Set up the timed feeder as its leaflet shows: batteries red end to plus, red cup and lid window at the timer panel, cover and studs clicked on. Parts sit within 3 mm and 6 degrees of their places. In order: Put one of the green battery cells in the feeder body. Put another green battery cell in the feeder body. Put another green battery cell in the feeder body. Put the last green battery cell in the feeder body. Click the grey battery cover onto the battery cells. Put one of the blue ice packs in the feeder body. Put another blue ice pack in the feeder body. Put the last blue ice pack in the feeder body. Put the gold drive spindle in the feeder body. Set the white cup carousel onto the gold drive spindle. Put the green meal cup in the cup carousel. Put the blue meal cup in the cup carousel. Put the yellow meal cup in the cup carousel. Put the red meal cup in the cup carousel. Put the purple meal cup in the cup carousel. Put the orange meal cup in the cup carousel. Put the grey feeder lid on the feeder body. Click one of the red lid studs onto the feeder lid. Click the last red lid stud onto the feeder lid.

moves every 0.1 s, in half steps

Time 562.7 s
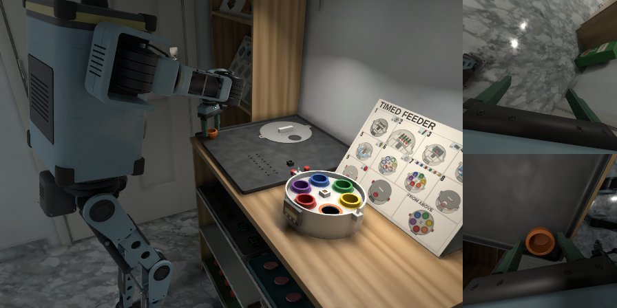C529 R476659588500600500443500418067e496589514 L341755560441576473424459550110e364637583

Re501492503
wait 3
R500500500500500500495
hold
hold
R500480500
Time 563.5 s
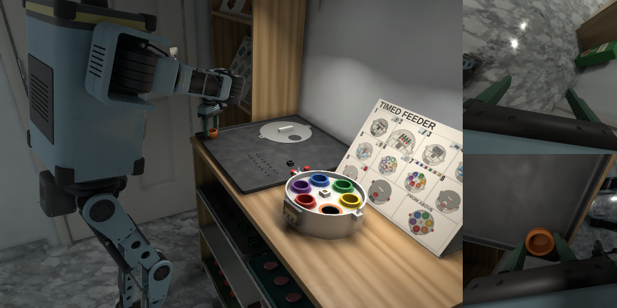C529 R476659588500600500443500418052e497589514 L341755560441576473424459550110e364637583

R500458500
R504430495
R507414488499502502500
R519406473499504502500
R528414455500506500500
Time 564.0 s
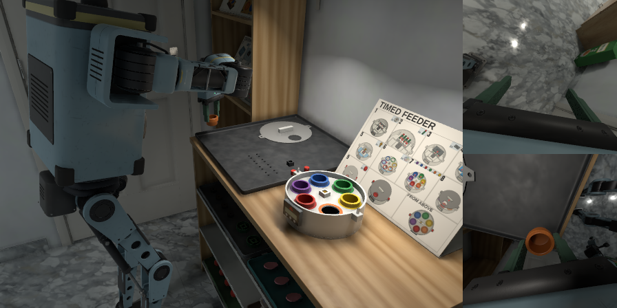C529 R478640585500600500442500419052e504580511 L341755561441576473424459550110e364637583

R541438434500510500500e556468440
R549464418497512501500e556478423
R555484410497512501500e552490413
R556498408500512500500e546498406
R556504406500512500500e541500402
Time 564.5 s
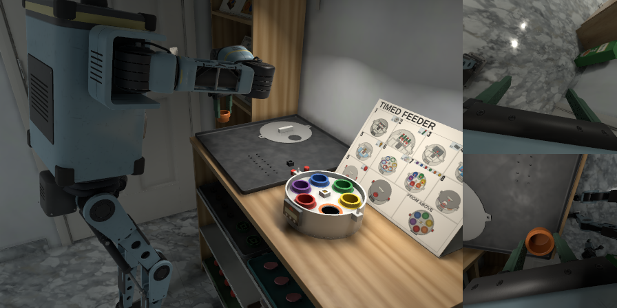C529 R491630563500600501434501425052e518575489 L341755560441576473424459550110e364637583

R556504406497512501500
R556502406497512501500
R556502408500512500500
R556502408500514500500
R556502406498514499500
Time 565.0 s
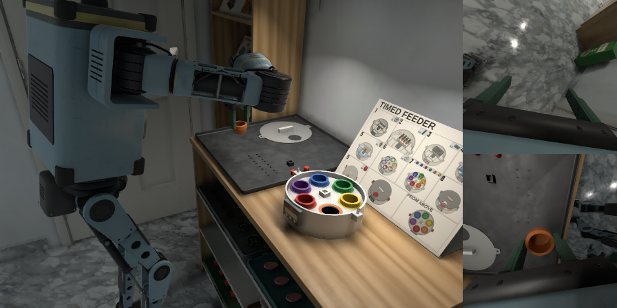C529 R507631538500600501425500434052e524575461 L341755560441576473424459550110e364637583

R556502406498512499500e498482400
R556502408500512500500
R556500406500512500500
R555502405498512499500
R556500408498512499500
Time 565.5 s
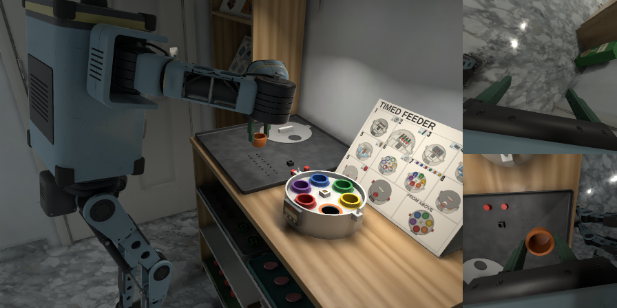C529 R522632512500600500418500443052e521571434 L341755560441576473424459550110e364637583

R556502408500512500500
R556502406500512500500
R556500406500514500500
R556500406498514499500
R556502408498512499500
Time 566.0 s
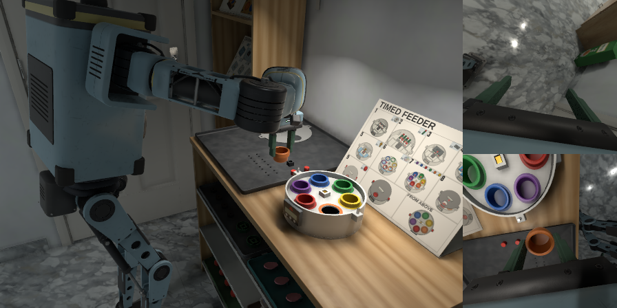C529 R538632487500600500411500453052e513566414 L341755560441576473424459550110e364637583

R556502406500512500500
R555500405500512500500
R554500407501512498500
R554502407499512497500
R554502407498512499500
